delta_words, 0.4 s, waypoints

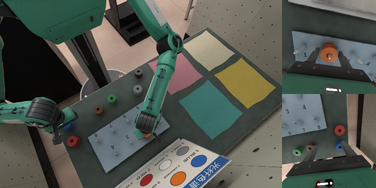R -328 655 149, 1 100 0, -83 1 -56, 85. L 10 770 139, 0 100 0, -83 0 -56, 66. Base. Camera 1610, -2 91 42, 100 2 0

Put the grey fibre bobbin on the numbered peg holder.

R right 0 L up 10 open 2 B500500500
